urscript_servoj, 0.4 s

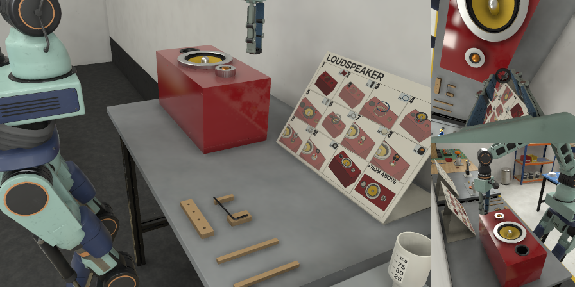R joints -13 37 -22 80 14 64 41, 600 -13 281, 1 0 -100, 78 62 1, 41. Torso joints 395. Base. Camera 16 -979 549, 38 80 -47, 90 -43 0
servoj([-0.2233, 0.6480, -0.3785, 1.4026, 0.2502, 1.1250, 0.7116])
rq_move(180)
set_torso([0.395])
set_base([0.000, 0.000, 0.0000])

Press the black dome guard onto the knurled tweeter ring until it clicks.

servoj([-0.3009, 0.4362, -0.4027, 1.7674, 0.1963, 0.9767, 0.7321])
rq_move(198)
